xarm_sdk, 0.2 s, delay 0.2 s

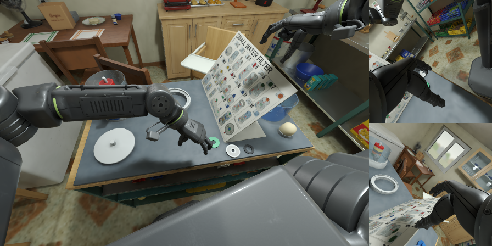R 412 -429 333, 30 8 -95, 92 24 31, 72, tips 13 -3 105, 20 81 105, 5 82 105, -9 34 56, -18 32 50. L 299 -127 122, -1 0 -100, 61 79 0, 76, tips 12 5 105, 20 -84 105, 5 -84 105, -8 -34 56, -18 -32 50. Base. Head -22 54. Camera 122 -26 532, 55 -22 -81, -37 -93 0
right.set_servo_cartesian([411.8, -429.5, 332.7, 162.0, 0.1, 104.3])
right.set_gripper_position(755)
right.move_thumb(12.6, -2.7, 104.6)
right.move_index(19.6, 81.3, 105.2)
right.move_middle(5.3, 81.8, 105.0)
right.move_ring(-8.6, 33.6, 55.6)
right.move_little(-18.1, 32.5, 50.2)
left.set_servo_cartesian([299.1, -126.9, 122.4, -179.8, -0.2, 142.7])
left.set_gripper_position(800)
left.move_thumb(12.4, 4.8, 104.5)
left.move_index(20.0, -83.8, 105.4)
left.move_middle(5.3, -83.6, 105.3)
left.move_ring(-8.0, -34.2, 55.7)
left.move_little(-17.6, -32.4, 50.1)
base.move(0.0, 0.0, 0.0)
head.move(-21.7, 53.7)

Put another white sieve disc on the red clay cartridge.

right.set_servo_cartesian([410.6, -432.5, 332.1, 161.9, -0.1, 104.3])
right.set_gripper_position(757)
right.move_thumb(12.5, -2.7, 104.6)
right.move_index(19.6, 81.2, 105.2)
right.move_middle(5.3, 81.9, 105.0)
right.move_little(-17.8, 32.9, 49.9)
left.set_servo_cartesian([298.3, -129.6, 122.3, -179.9, -0.3, 142.6])
left.set_gripper_position(799)
left.move_thumb(12.5, 4.3, 104.5)
left.move_index(19.9, -83.3, 105.4)
left.move_middle(5.2, -83.2, 105.3)
left.move_ring(-8.0, -34.4, 55.2)
left.move_little(-17.4, -32.4, 50.2)
base.move(5.1, -85.4, -9.9)
